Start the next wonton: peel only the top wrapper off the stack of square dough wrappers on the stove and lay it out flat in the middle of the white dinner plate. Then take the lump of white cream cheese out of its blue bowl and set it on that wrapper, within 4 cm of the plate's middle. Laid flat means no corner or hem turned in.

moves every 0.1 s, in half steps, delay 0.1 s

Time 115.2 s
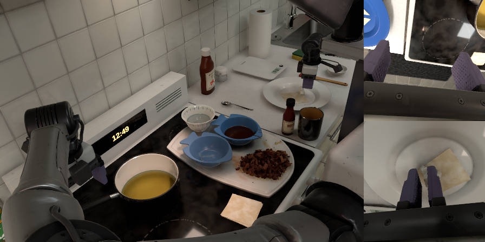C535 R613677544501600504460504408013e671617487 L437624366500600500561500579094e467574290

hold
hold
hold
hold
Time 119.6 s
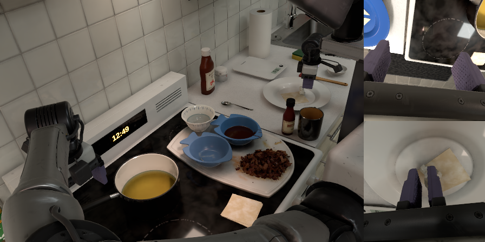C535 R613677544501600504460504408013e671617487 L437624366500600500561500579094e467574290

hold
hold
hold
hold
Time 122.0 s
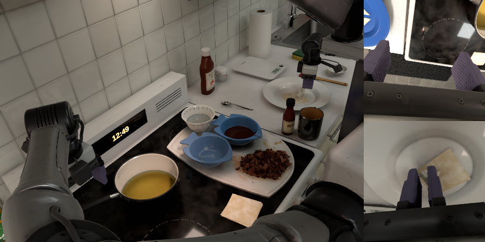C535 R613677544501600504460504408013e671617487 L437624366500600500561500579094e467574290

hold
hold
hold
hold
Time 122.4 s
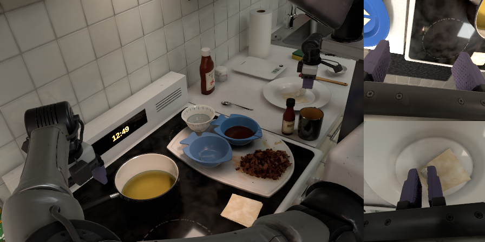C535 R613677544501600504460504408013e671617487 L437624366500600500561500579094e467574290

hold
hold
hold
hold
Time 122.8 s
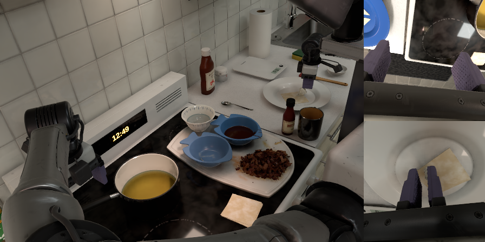C535 R613677544501600504460504408013e671617487 L437624366500600500561500579094e467574290

hold
hold
hold
hold
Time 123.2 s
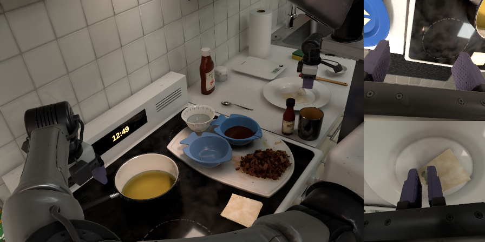C535 R613677544501600504460504408013e671617487 L437624366500600500561500579094e467574290

hold
hold
hold
hold
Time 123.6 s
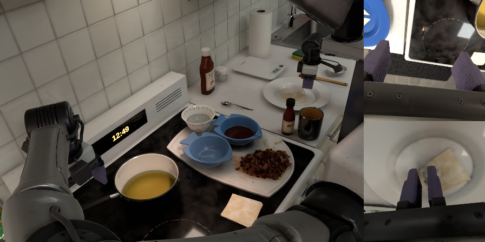C535 R613677544501600504460504408013e671617487 L437624366500600500561500579094e467574290

hold
hold
R503500499
R504502501
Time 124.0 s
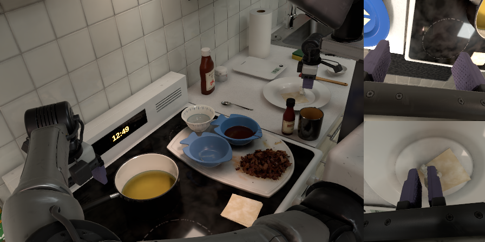C535 R613677544501600504460504408013e672617487 L437624366500600500561500579094e467574290

R503504499
R500506500
hold
hold
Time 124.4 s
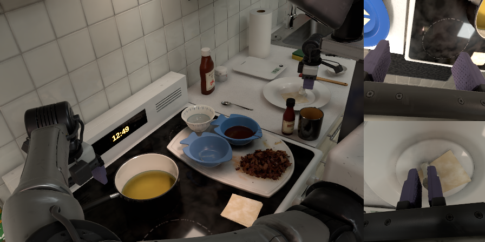C535 R614678544501600504460504408013e672617487 L437624366500600500561500579094e467574290

R500500500
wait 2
R504498501
R509494501
R511490502
R507486500
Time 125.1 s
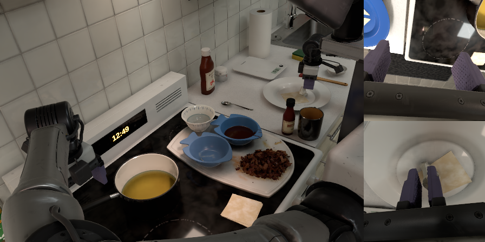C535 R615678544501600504460504408013e673617487 L437624366500600500561500579094e467574290

R503484499
R500486500
R500492500
hold
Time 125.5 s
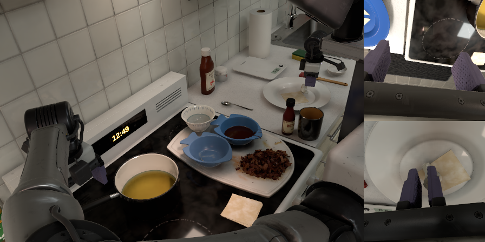C535 R615675544501600504460504408013e673616486 L437624366500600500561500579094e467574290

hold
hold
hold
hold
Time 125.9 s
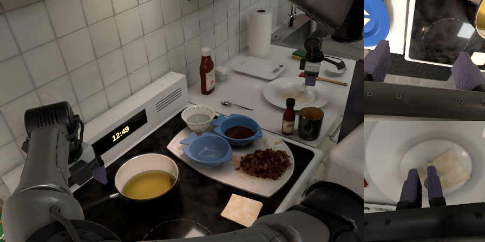C535 R615675544501600504460504408013e673616486 L437624366500600500561500579094e467574290

hold
hold
hold
hold
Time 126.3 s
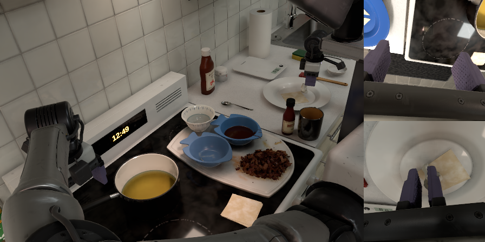C535 R615675544501600504460504408013e673616486 L437624366500600500561500579094e467574290

hold
hold
hold
hold
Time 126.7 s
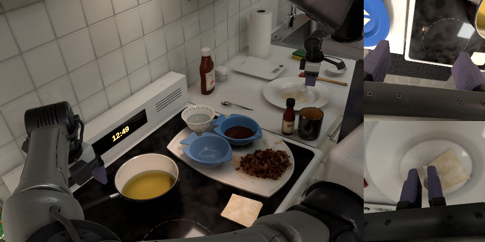C535 R615675544501600504460504408013e673616486 L437624366500600500561500579094e467574290

hold
hold
hold
hold
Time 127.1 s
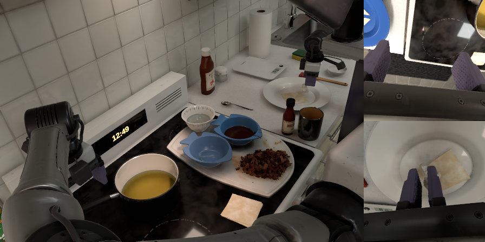C535 R615675544501600504460504408013e673616486 L437624366500600500561500579094e467574290

hold
hold
hold
R493500503503488499500
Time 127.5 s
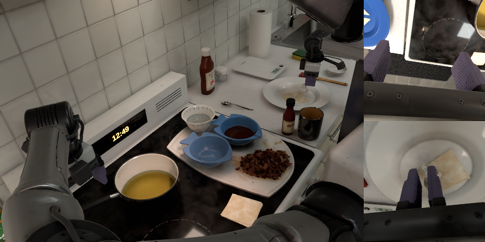C535 R615675544501600504460504408013e673616486 L437624366500600500561500579094e467574290

R487502505503474499500
R483504508504468501500
R483504508506468499500
R481502506506468499500
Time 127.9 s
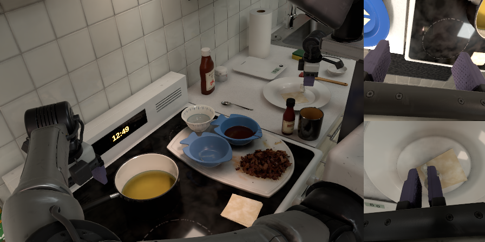C535 R613675545500600507476506403013e671617487 L437624366500600500561500579094e467574290

R481502506506468499500
R483502508506468499500
R484502506506468499500
R484502506504468501500
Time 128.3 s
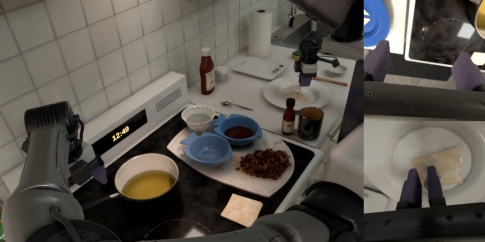C535 R610676546500600510497510401013e670617488 L437624366500600500561500579094e467574290

R484502506506466502500e494492501
R488502507509468501500e500492500
R492500504512472503500e511496495
R495500504515474506500e520506492
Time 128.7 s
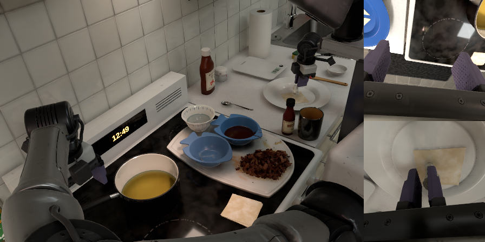C535 R606676548496599514520515403013e669616488 L437624366500600500561500579094e467574290

R495500504519474508500
R496500502519476508500
R496500502519476508500
R498500503520476509500
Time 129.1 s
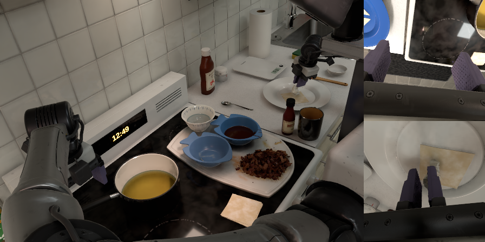C535 R605676548487596526538529412013e674617486 L437624366500600500561500579094e467574290

R499500502520474509500
R498500499519478511500
R497498501521482512500
R499498502523488516500
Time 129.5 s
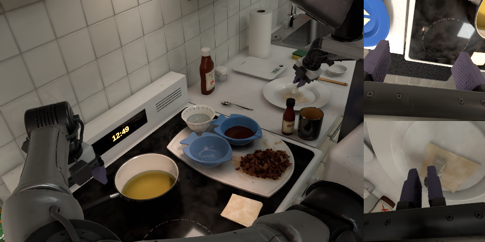C535 R605676548477591535548542423013e679618484 L437624366500600500561500579094e467574290

R499498502526492518500
R502500501525496520500
R500498500525496520500
R500498500525496520500
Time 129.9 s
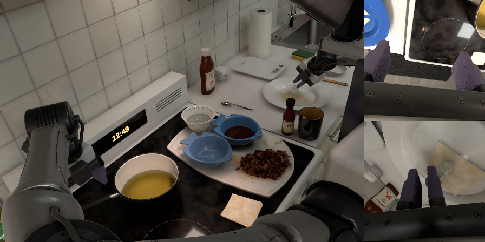C535 R605676549463578550546562437013e686620479 L437624366500600500561500579094e467574290

R501498498527496521500
R501498498525496520500
R501498498525496517500
R498498499517498511500
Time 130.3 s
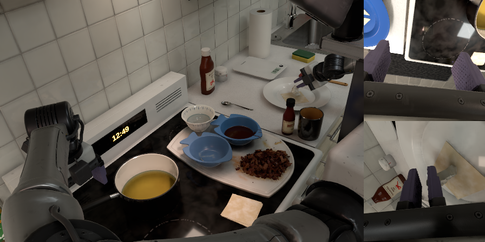C535 R605675549452562562538578451013e691622475 L437624366500600500561500579094e467574290

hold
hold
hold
hold
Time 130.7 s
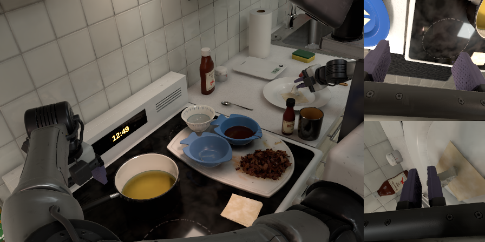C535 R604675548449557564536582455013e691622475 L437624366500600500561500579094e467574290

hold
hold
hold
hold
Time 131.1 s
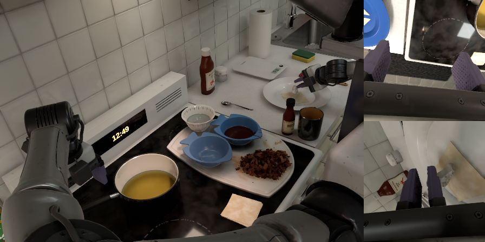C535 R605675548449557564536582455013e691622475 L437624366500600500561500579094e467574290

hold
hold
hold
hold
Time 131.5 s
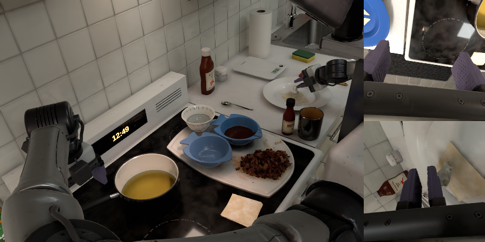C535 R605675549449557564536582455013e691622475 L437624366500600500561500579094e467574290

hold
hold
hold
hold
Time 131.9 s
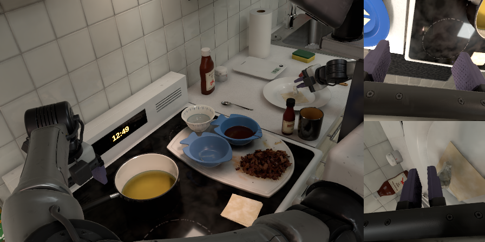C535 R605675549449557564536582455013e691622475 L437624366500600500561500579094e467574290

hold
hold
hold
hold
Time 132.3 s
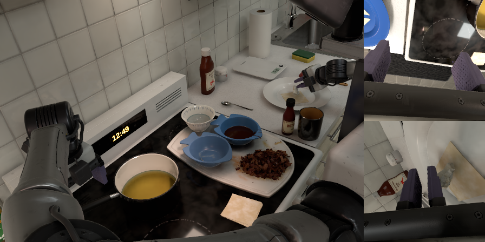C535 R605675549449557564536582455013e691622475 L437624366500600500561500579094e467574290

hold
hold
hold
hold
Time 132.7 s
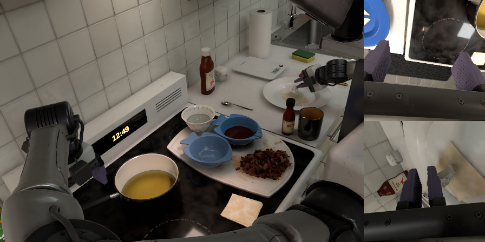C535 R605675549449557564536582455013e691622475 L437624366500600500561500579094e467574290

hold
hold
hold
hold
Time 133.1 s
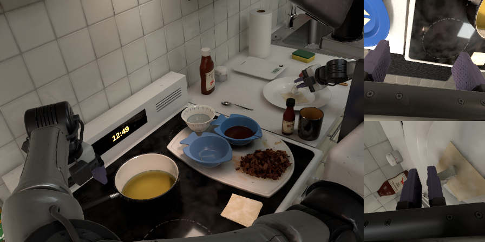C535 R605675549449557564536582455013e691622475 L437624366500600500561500579094e467574290

hold
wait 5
Re502510497
hold
Re503514495 Le500504500
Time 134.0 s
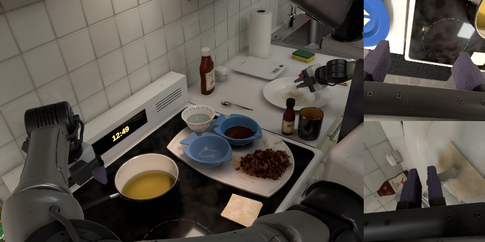C535 R604675549449557564536582455013e692623474 L437625366500600500561500579094e468575291

hold
Re502512497 Le498500499
hold
Re502512494
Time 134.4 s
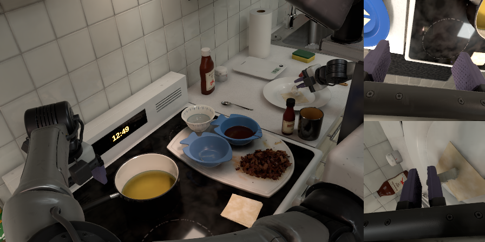C535 R605675549449557564536582455013e692625474 L437624366500600500561500579094e467574290

hold
Re505514493
hold
Re503514495
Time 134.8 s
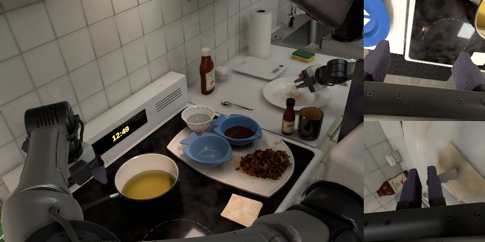C535 R604675549449557564536582455013e692628473 L437624366500600500561500579094e467574290

Re503514495
Re505518493
R500500500e501520496
Re502522494
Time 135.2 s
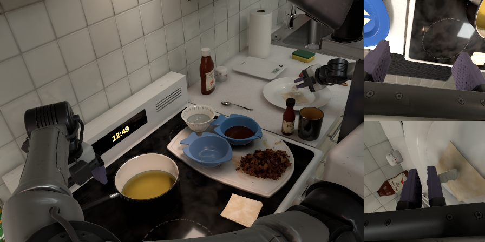C535 R605675548449557564536582455013e693631472 L437624366500600500561500579094e467574290

Re502522494
Re502522494
Re500528493
Re498536492
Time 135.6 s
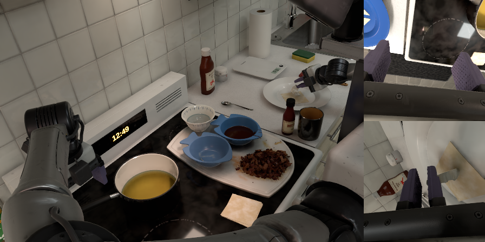C535 R605675549449557564536582455013e693636471 L437624366500600500561500579094e467574290

Re497542491
Re496546488
Re495550487
Re491558484
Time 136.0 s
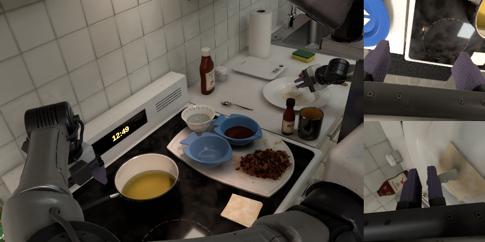C535 R605675548449557564536582455013e693642469 L437624366500600500561500579094e467574290

Re485566483
Re479568481
Re475572480
Re469574479
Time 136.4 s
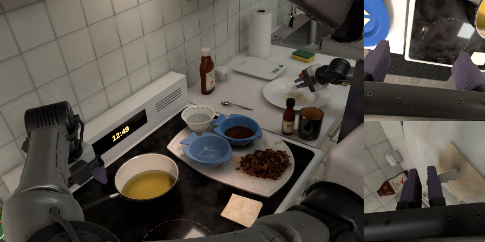C535 R605675549449557564536582455013e689659465 L437624366500600500561500579094e467574290

Re463574480
R500500500500500500500e456570480
Re450570481
R499498502500500500540e451558486
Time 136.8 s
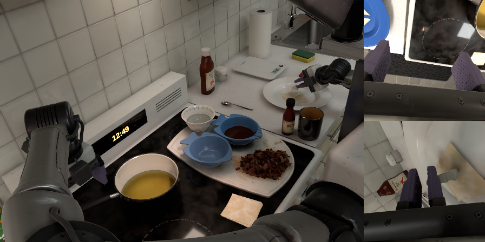C535 R605675548449557564536582455013e683670462 L437624366500600500561500579094e467574290

R495488507500500500540e466530501
R492478512500500500540
R494478513500500500540
R493482510500500500540
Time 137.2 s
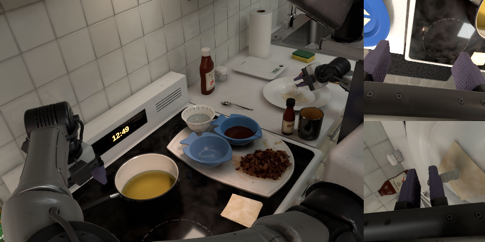C535 R604672550449557564536582455026e675676462 L437624366500600500561500579094e467574290

R493486507500500500540
R493486507500500500540
R494486508500500500540
R494486508500500500537
